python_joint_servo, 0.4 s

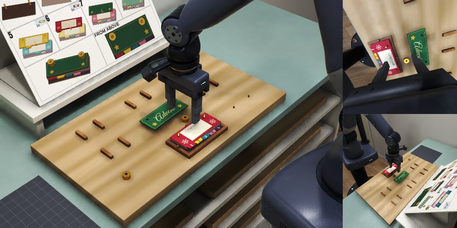R joints -24 34 100 -1 45 102, 427 166 82, 1 0 -100, 98 22 1, 64. Torso joints 539. Camera -330 701 843, 64 -43 -64, -57 -82 -2
arm.servo_j([-0.426, 0.601, 1.743, -0.009, 0.793, 1.784])
arm.gripper.move(0.064)
torso.move(0.539)

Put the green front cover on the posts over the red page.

arm.servo_j([-0.398, 0.730, 1.527, -0.009, 0.879, 1.738])
